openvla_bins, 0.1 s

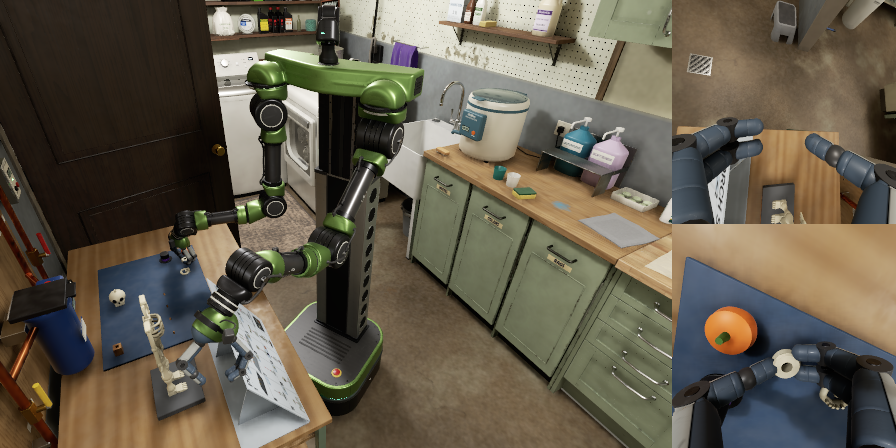R -647 160 1649, -2 83 56, 86 30 -42, 13, tips 0 -14 127, 12 16 130, -12 16 130. L -242 320 779, 0 100 3, -87 2 -50, 40, tips 0 29 129, 12 -28 131, -12 -28 130. Base. Camera 1069, 2 -83 -55

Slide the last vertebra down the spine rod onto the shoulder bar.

128 128 128 128 128 128 0 128 127 129 128 128 128 128 128 128 128 128 128 128 128 128 81 128 128 128 128 128 128 128 128 128 128 128 128
